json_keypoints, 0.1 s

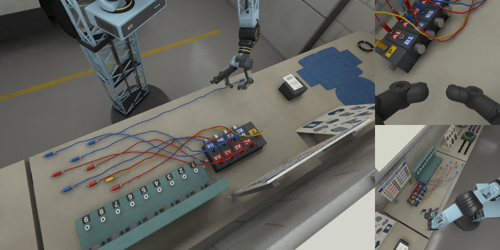R 720 87 141, 27 -69 -68, -94 -5 -33, 23, tips 0 -24 158, 30 125 157, 0 22 160, -30 125 157. Base. Camera 796 -588 907, -19 40 -89, 84 54 6
{"arm": {"points": [687.1, 168.9, 221.6, 740.0, 87.7, 147.7, 699.6, 85.7, 133.4], "thumb": [0.0, -24.3, 158.1], "index": [30.3, 124.5, 156.9], "middle": [0.0, 21.9, 160.3], "ring": [-30.3, 124.7, 156.9]}, "base": [0.0, 0.0, 0.000]}

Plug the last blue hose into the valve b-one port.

{"arm": {"points": [695.3, 184.9, 233.2, 739.4, 113.2, 145.1, 698.7, 117.1, 132.0], "thumb": [0.0, -25.0, 158.7], "index": [30.3, 124.4, 157.1], "middle": [0.0, 22.2, 160.3], "ring": [-30.3, 125.4, 156.1]}}
